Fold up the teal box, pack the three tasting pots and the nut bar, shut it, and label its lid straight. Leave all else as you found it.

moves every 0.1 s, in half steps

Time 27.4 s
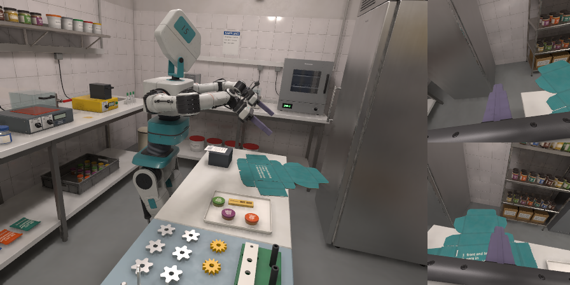C519 R571588540580557484481500402000e475548488 L596586640582557492485508401000e515556716

hold
hold
R486522468499496513500 L467520465499496513500
R472544437500494527500 L434542432498492527500
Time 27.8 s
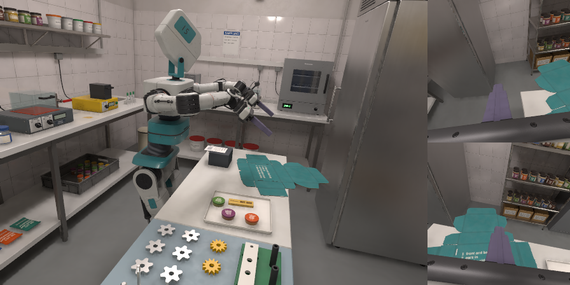C519 R570589538578560485482499402000e473549486 L593588638580560492486506401000e516556714

R464552420502492533500 L418548415499492531500
R465552424500490533500 L418548417499492531500
R466552428499490531500 L419550421499490531500e540492418
R466554428499492531500 L419548421499490531500
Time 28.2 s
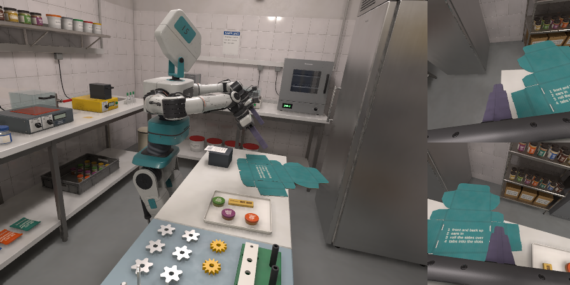C519 R562601521563577490489496401000e462552480 L575598620564577497491503400000e526555697

R467560432502492533500 L419548421499490531500
R469568440502490533500e486508493 L422554424500490533500
R474578453501488531500e498506499 L430570432500490533500
R479582466501490529500e511512503 L441584444501490529500
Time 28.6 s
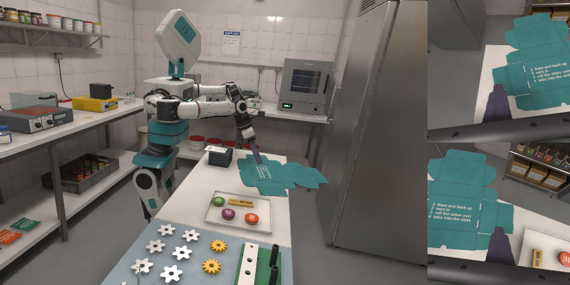C519 R555616508543590496497496400000e459554478 L558611604544590502498503400000e531558678

R487578479501494520500 L461594464501494520500
R493570489500498510500 L479594480499496513500
R497552497 L492576492
R500532500 L498550499
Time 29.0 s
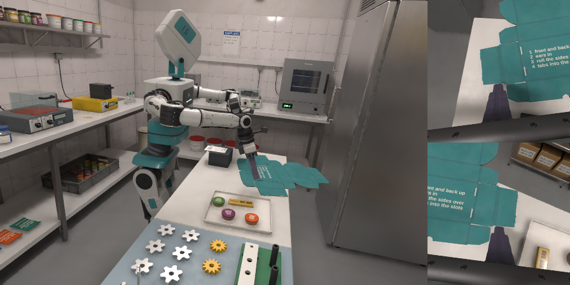C519 R553631505534594497501497400000e461558479 L552630599534594504502503400000e531568671

R500514500 L500522500
L500506500
hold
hold
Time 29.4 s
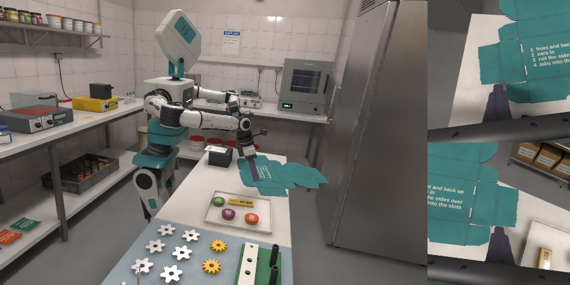C519 R553633505534594497500497400000e461559479 L552633599534594504502503400000e531569671

R499530502 L500530502
R499558504 L500556502
R499554504 L502552500
R499530506 L501530494
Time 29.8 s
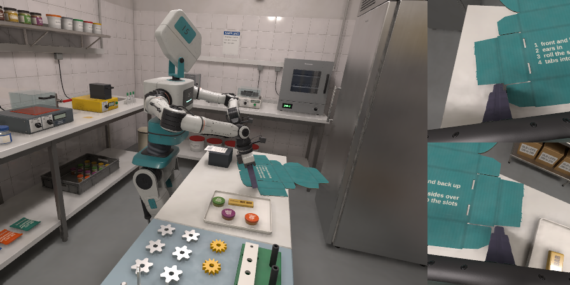C519 R553641506534594497500497400000e462562479 L552641599534594504502503400000e531574671

R499512513 L499514488
R500502516 L500502484
R501490512 L501490487
R500480508 L501478494
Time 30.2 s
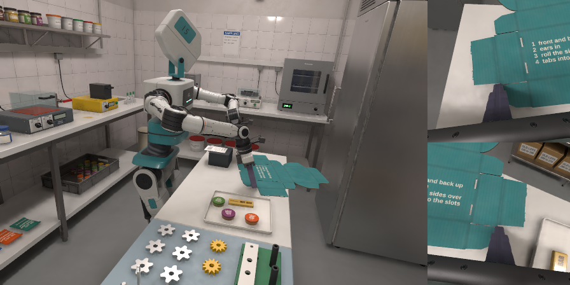C519 R553642508534594496500496400000e463562479 L552642596534594504502504400000e531574669

R501470512 L500468492
R499468515 L499466488
R500468516 L500468484
R500474518 L500474484
